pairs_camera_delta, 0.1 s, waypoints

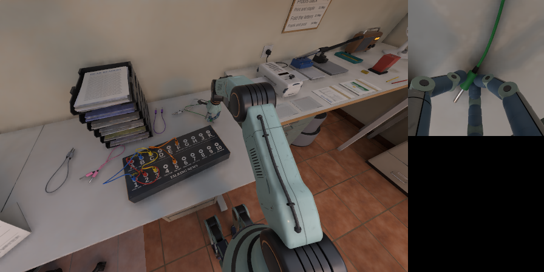R 47 -118 906, -12 52 84, 69 -57 45, 7, tips 0 -23 146, 5 2 147, -5 1 146. Base. Camera 1393, 0 -62 -79

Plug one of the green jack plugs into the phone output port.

position x=+18 y=+12 z=-9 rotation rx=-0.2 ry=+0.1 rz=+0.0 grip=+3 thumb thumb_x=+0 thumb_y=+11 thumb_z=-4 index index_x=-18 index_y=-8 index_z=-11 middle middle_x=+15 middle_y=-7 middle_z=-10 | base forward=+0 left=+0 turn_left=+0.0
